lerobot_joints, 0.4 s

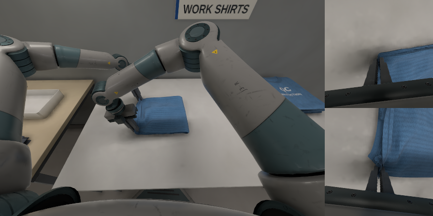R joints 105 -18 -111 93 -74 79 99, 421 165 29, 2 -25 -97, 8 -97 25, 8. L joints 104 37 -119 94 -71 58 52, 653 186 29, 2 -24 -97, 8 -97 24, 8. Torso joints 615. Base. Head 3 49. Camera 134 7 537, 66 3 -75, 5 -100 0
{"right_j1.pos": 104.6, "right_j2.pos": -17.8, "right_j3.pos": -110.9, "right_j4.pos": 92.9, "right_j5.pos": -73.7, "right_j6.pos": 78.6, "right_j7.pos": 99.5, "right_grip.pos": 6, "left_j1.pos": 103.5, "left_j2.pos": 37.2, "left_j3.pos": -118.9, "left_j4.pos": 93.7, "left_j5.pos": -71.0, "left_j6.pos": 57.6, "left_j7.pos": 52.5, "left_grip.pos": 6, "t1.pos": 614.7, "forward.pos": 0.0, "left.pos": 0.0, "turn_left.pos": 0.0, "pan.pos": 3.0, "tilt.pos": 48.7}

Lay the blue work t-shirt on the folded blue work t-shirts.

{"right_j1.pos": 108.2, "right_j2.pos": -12.8, "right_j3.pos": -106.5, "right_j4.pos": 97.7, "right_j5.pos": -72.1, "right_j6.pos": 78.2, "right_j7.pos": 99.5, "right_grip.pos": 5, "left_j1.pos": 108.1, "left_j2.pos": 34.4, "left_j3.pos": -118.2, "left_j4.pos": 93.6, "left_j5.pos": -69.7, "left_j6.pos": 63.4, "left_j7.pos": 55.5, "left_grip.pos": 5, "t1.pos": 615.1, "forward.pos": 0.0, "left.pos": 0.0, "turn_left.pos": 0.0, "pan.pos": 2.8, "tilt.pos": 48.7}
